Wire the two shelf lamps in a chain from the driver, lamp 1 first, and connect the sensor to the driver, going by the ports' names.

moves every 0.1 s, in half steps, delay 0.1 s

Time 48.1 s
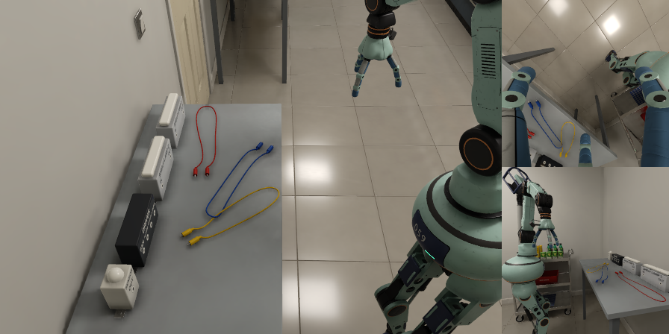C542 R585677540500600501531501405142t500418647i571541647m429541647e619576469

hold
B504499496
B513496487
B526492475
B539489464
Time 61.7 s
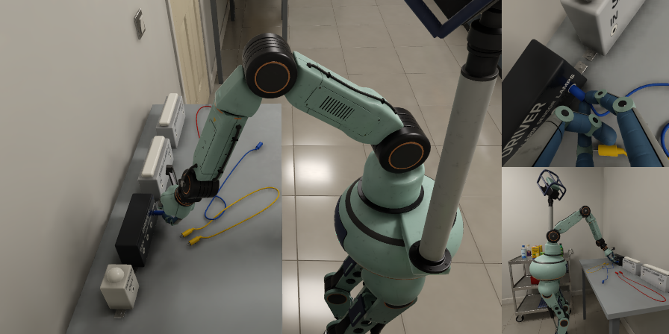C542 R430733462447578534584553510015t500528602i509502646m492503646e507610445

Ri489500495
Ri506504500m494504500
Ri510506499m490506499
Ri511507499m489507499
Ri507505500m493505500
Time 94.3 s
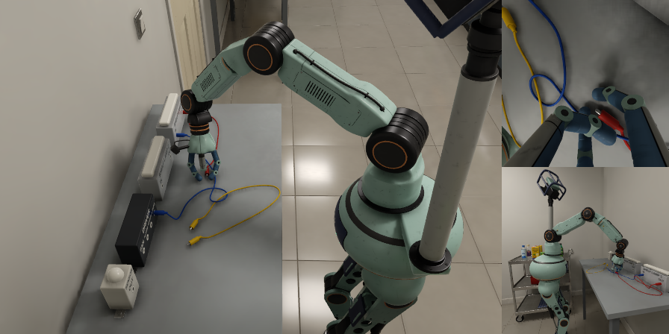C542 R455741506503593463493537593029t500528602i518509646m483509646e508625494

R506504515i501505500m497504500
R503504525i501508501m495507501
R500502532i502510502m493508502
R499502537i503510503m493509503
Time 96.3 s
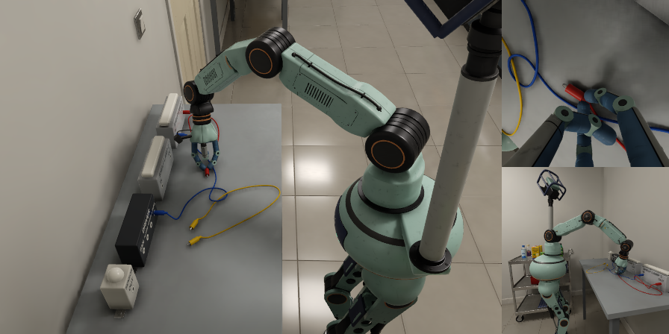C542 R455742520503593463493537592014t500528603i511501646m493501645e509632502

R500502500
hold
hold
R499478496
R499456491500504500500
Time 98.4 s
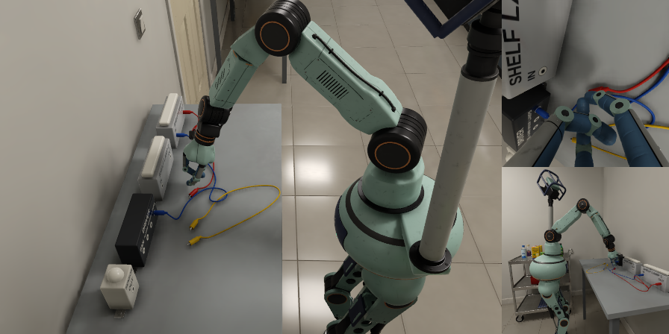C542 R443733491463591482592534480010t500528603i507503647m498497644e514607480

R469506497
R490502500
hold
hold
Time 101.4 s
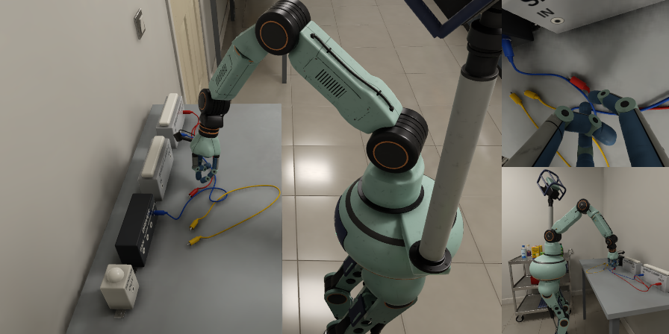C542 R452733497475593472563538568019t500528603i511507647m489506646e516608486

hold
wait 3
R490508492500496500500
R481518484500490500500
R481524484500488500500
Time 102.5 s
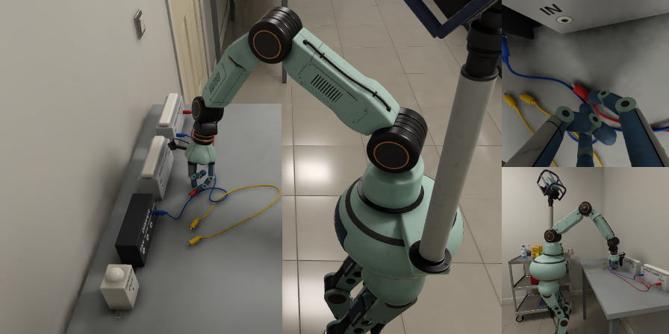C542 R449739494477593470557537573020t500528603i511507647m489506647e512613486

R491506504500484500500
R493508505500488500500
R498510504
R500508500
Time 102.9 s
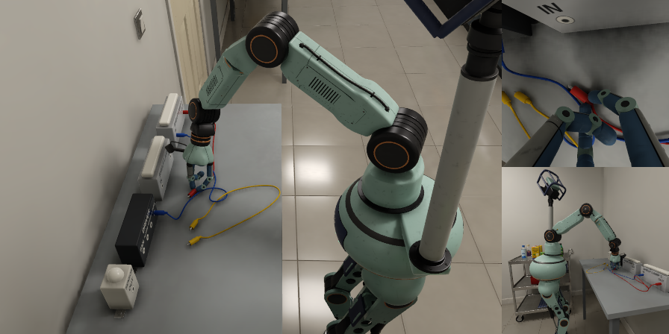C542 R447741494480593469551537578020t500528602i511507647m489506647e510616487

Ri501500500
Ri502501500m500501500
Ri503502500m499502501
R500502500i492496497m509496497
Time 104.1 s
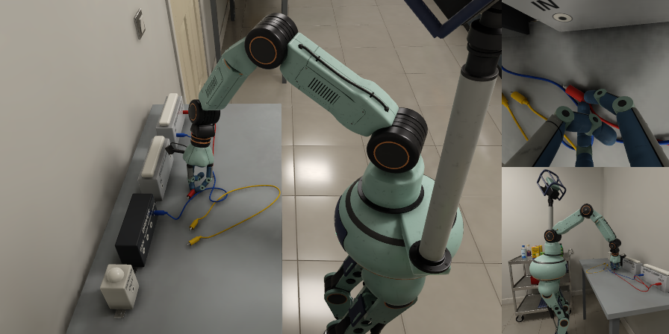C542 R447742494480593469551537578015t500528602i509501645m492502645e509617487

hold
hold
R499482498
R499466498500506500500
R501466497498520497500
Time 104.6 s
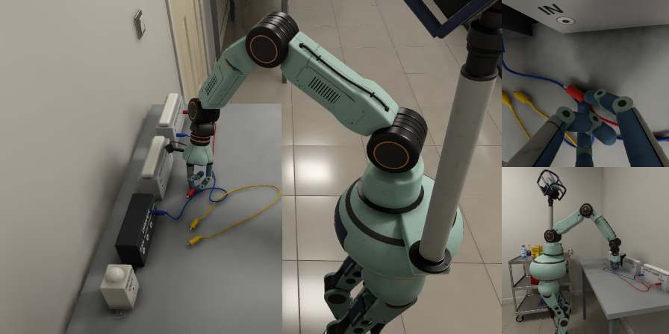C542 R447739494479593469551537577014t500528603i509502645m492502645e510616487

R501478497494536495500
R497484495493550493500
R497486492489560491500
R495490489487566492500
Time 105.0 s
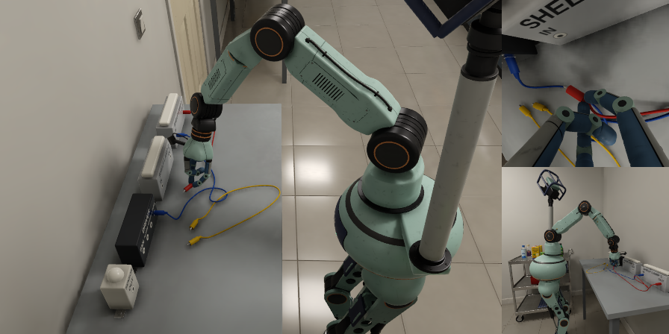C542 R446734493473592472577538551015t500528602i509502645m492502645e513610484

R493496490488568494500
R489500491487568495500
R487500495486564497500
R485502496487558499500
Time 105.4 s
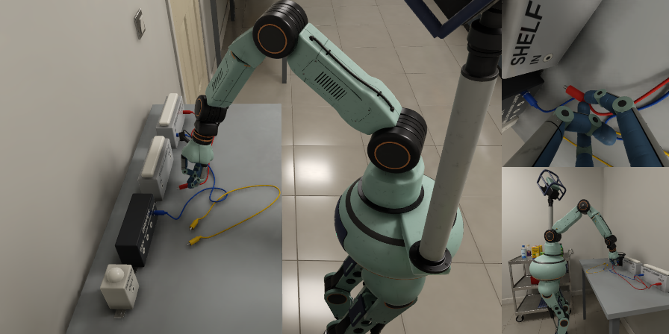C542 R444733492465591478592538509015t500528603i509502645m492502645e514608482

R483502497490548500500
R476502500494532502500
R471504500498518501500
R481504501
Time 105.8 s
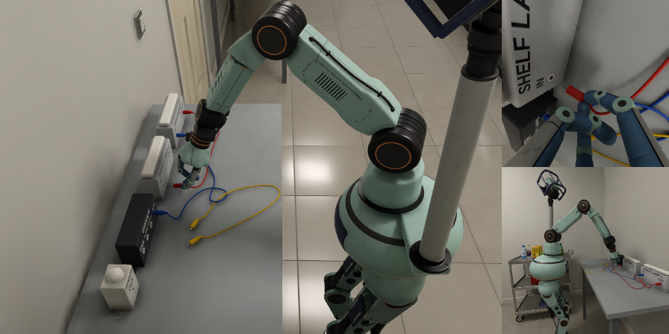C542 R440734491459590483590537478015t500528602i509502645m492502645e514608480

R493500500500502500500
hold
hold
hold
hold
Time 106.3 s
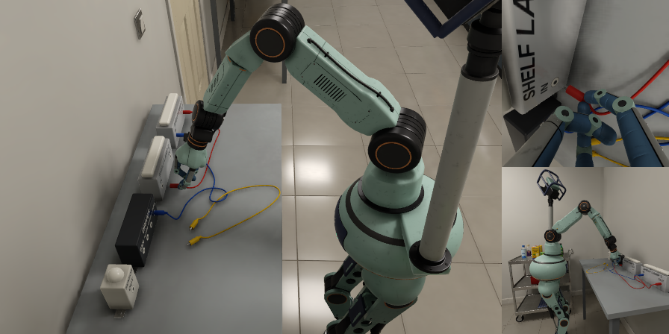C542 R438734491459590484590537476015t500528602i509502645m492502645e512609480

R492500498499500503500
R483500497
R482500498
R484500499
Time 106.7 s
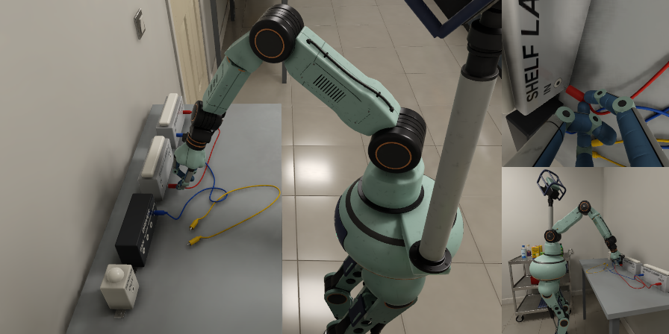C542 R436734491457589484589538476015t500528602i509502645m492502645e512610479

R487500499
R488500501499500503500
R488498501500502507500
R487498502501504512500
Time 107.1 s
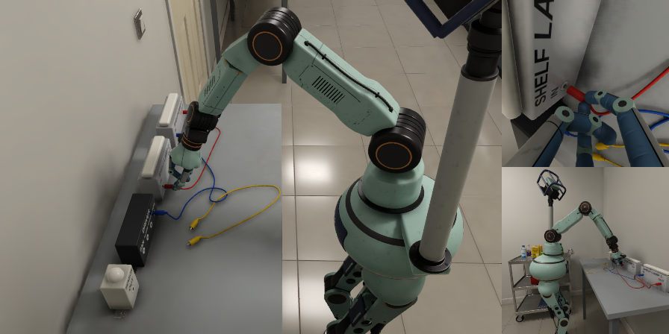C542 R433734491456589484589539476015t500528602i509504646m492504646e511611479

R487498502500504514500
R485496503500504514500
R483496504502502513500
R481496504502502511500m511492493
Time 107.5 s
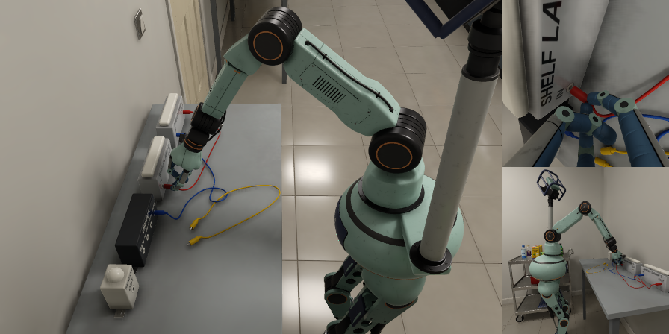C542 R432733491448584485584547474018t500528603i509508646m492508646e511610480

R479496505i489492494m511490493
R478496503i489491493
R480498502499500503500i488492493m511490493
hold
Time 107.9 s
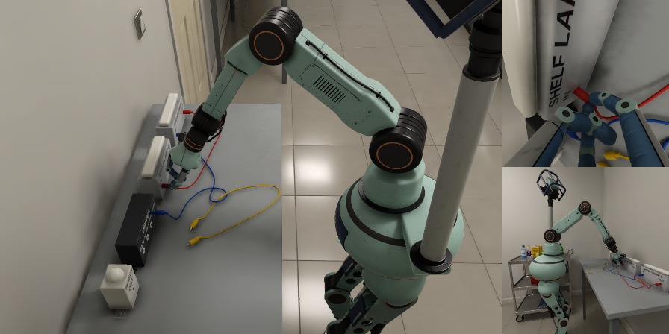C542 R430732492446583486583550474020t500528602i509509647m493510646e511610480

hold
R486502500
hold
R493504500
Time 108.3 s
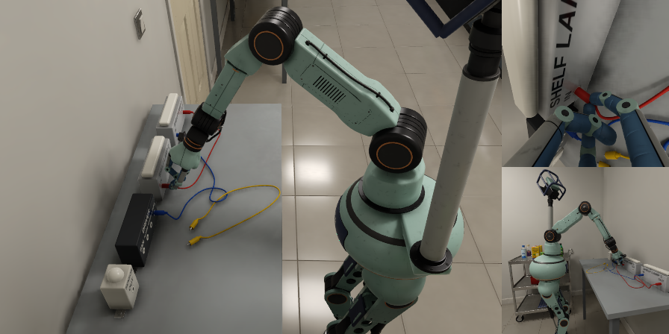C542 R430732492446583486583550474021t500528602i510510647m493511646e511610480

R502506499
R507506500
R512504499
R509504499i489497495m511495494
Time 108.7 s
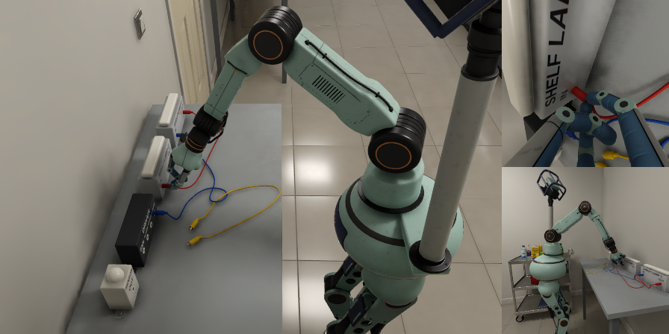C542 R432733492445582486582550473014t500528602i508503645m492504645e511610480

Ri491501496m511498494
hold
Ri492503497m511499495
Ri506503500m494504500
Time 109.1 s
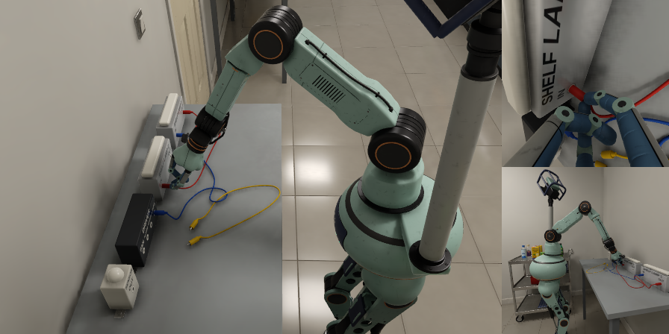C542 R432733491445582486582551473013t500528602i507502645m492503645e511610480

Ri510506499m490506499
Ri511506499m489506499
Ri508505501m493504501
Ri500501502m501500502
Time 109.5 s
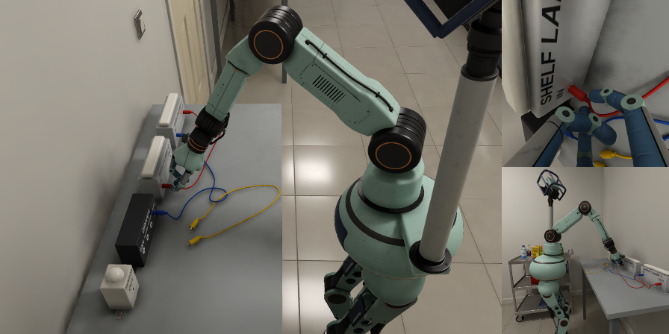C542 R432733491445582486582551473028t500528603i517508644m483508644e512610480

Ri496499502m504499502
Ri494498502m505498502
Ri496499501
hold
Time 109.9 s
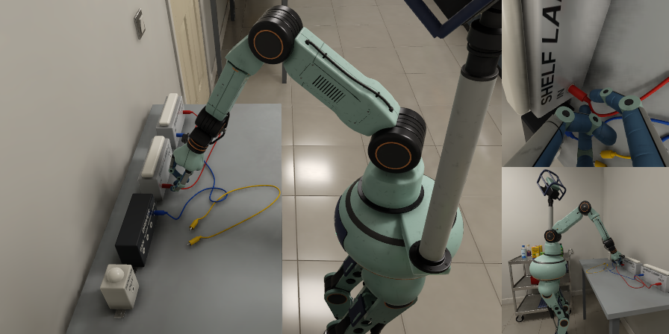C542 R432733491445582486582551473023t500528602i513507646m487507647e512610480

hold
Rm501500500
hold
R512490499
R535476498
R548468492502492499500
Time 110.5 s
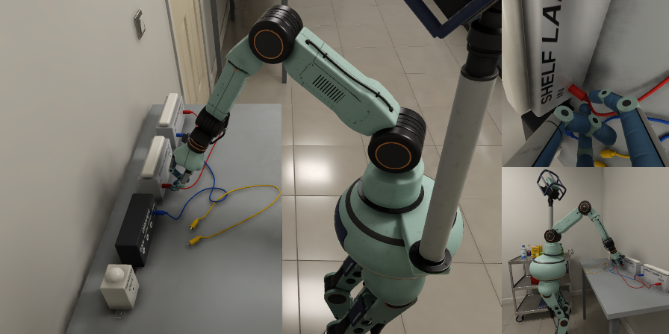C542 R433733491445582486582551473021t500528602i512507646m488507647e512609480

R549470483504476495500
R541478474508458494500
R534484465512444492500
R528490459514434493500
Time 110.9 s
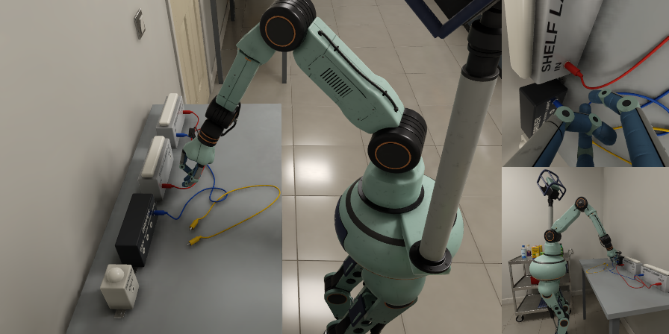C542 R443726488449584480586550489021t500528602i512507646m488507647e518602479

R523496455515430494500
R517500454515430497500
R514504454514432500500
R513512452516432501500
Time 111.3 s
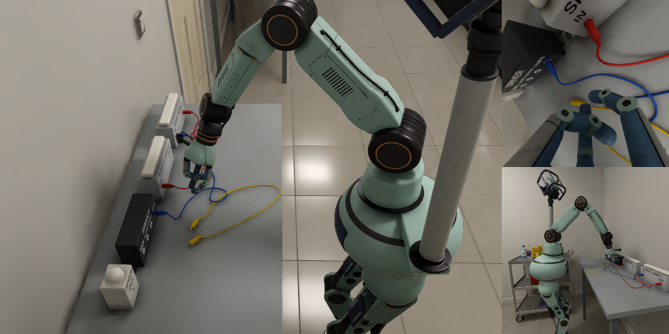C542 R449725477468589468578544545021t500528602i512507646m488507647e518601475

R513518452515434504500
R510526454512442504500
R507534461509456503500
R504540471507470503500
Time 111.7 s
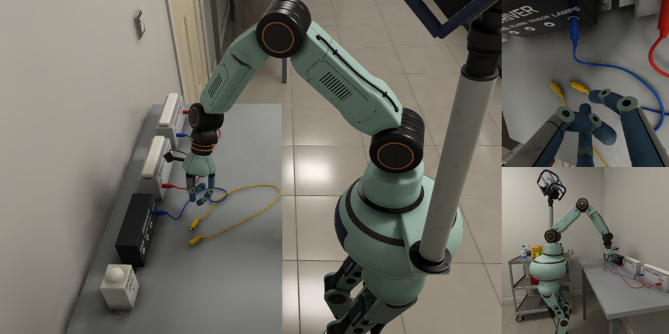C542 R452729467480592466551539576021t500528603i512507646m488507647e515603472

R499540481
R499532488
hold
R500502500
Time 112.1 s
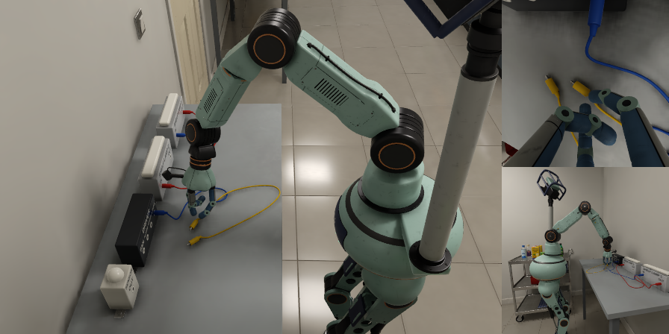C542 R452738463484593466540537584021t500528602i512507646m488507647e510608470

hold
hold
R496504498
R494510495500498500500
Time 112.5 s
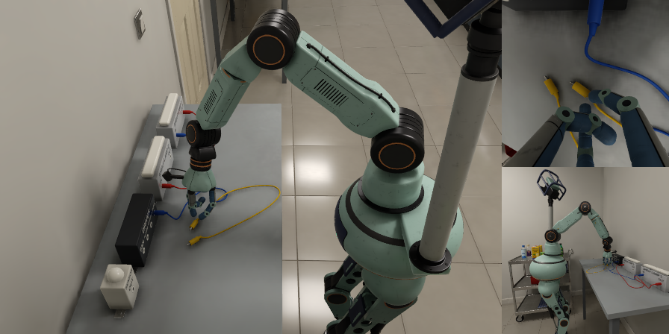C542 R452738463484593466540537583021t500528603i512507646m488507647e510608470

R495514493
R499516496
R499514498
R500510500
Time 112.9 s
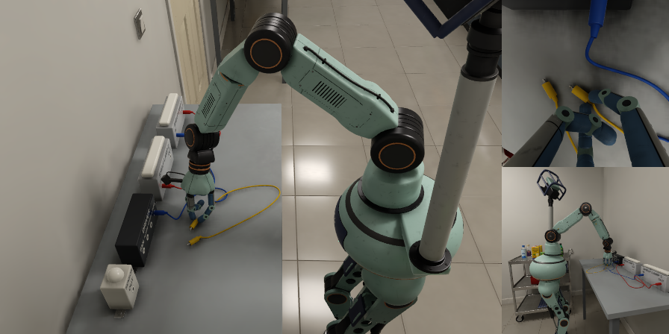C542 R451741461484593466540537584021t500528602i512507646m488507647e508611470

R500506500
Rm500501500
Ri499501501m500503500
Rm500504500
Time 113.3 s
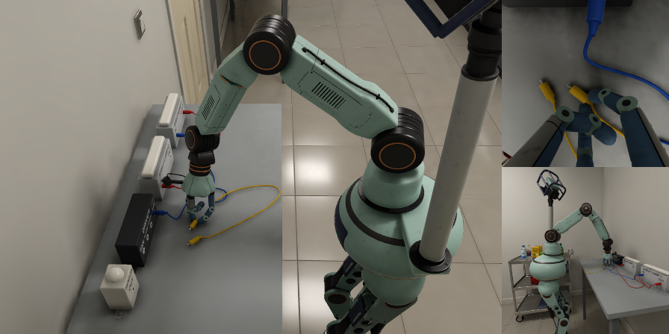C542 R451741462484593466540537584020t500528603i512506646m488505646e508611470

Ri498503502m500505501
Ri499504502m499505501
Ri500505502m499505502
hold
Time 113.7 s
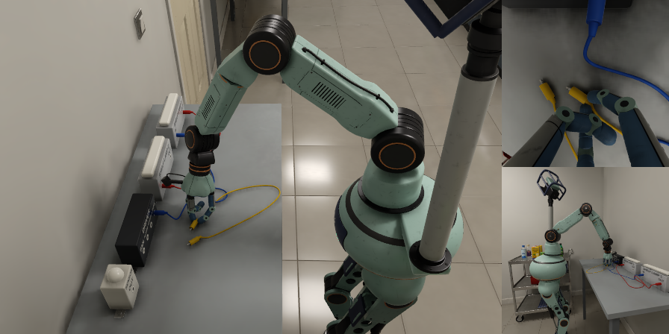C542 R451741462484593466540537584020t500528602i510506647m489508646e508611470

Ri490494494m512492495
Ri485492491m516489492
Ri487492491m514490492
Ri487498493m512496494
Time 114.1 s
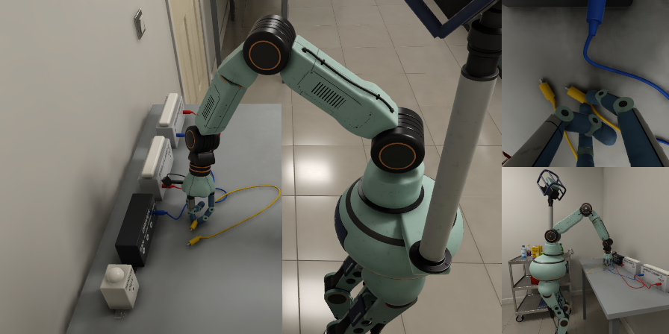C542 R451742462484593466540537584015t500528603i509501645m492502645e508611470

Ri488501495m511499495
Ri488502495
hold
hold
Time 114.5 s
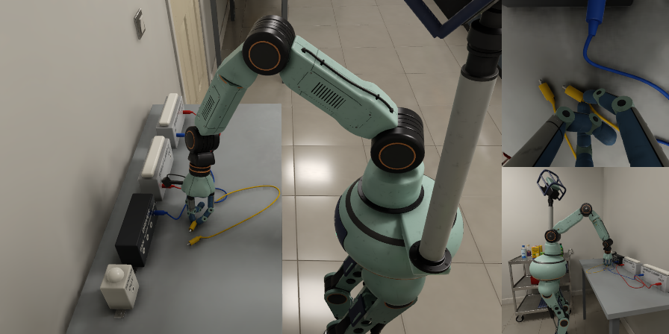C542 R451742461484593466540537584014t500528602i509500645m492502645e508611470

hold
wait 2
R500496500
R501478497
R501460497500502500500
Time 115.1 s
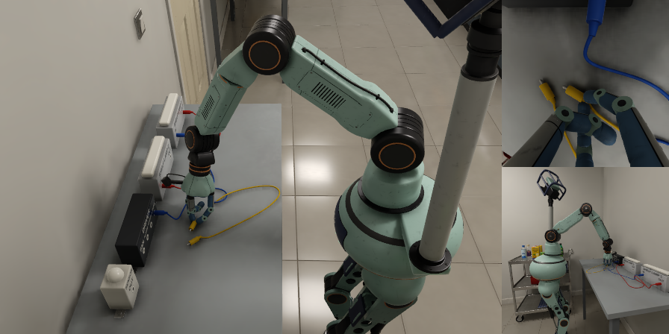C542 R451741461484593466540537584014t500528603i509501645m492502646e508611470

R502456496498516497500
R500462493494532492500
R499466488492548488500
R500472483490560485500
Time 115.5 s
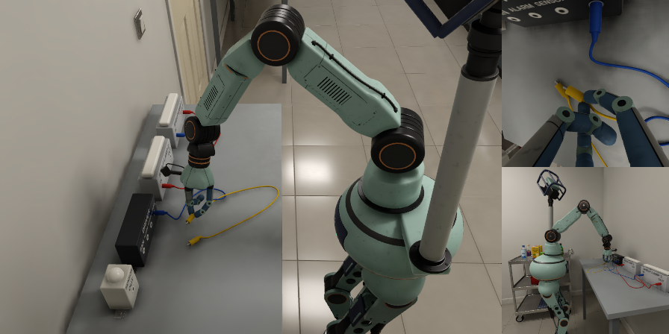C542 R451732460482593467555538575015t500528602i509501645m492502646e512605468

R500484478487566485500
R499498474485568486500
R493506476485568489500
R485510479484570491500
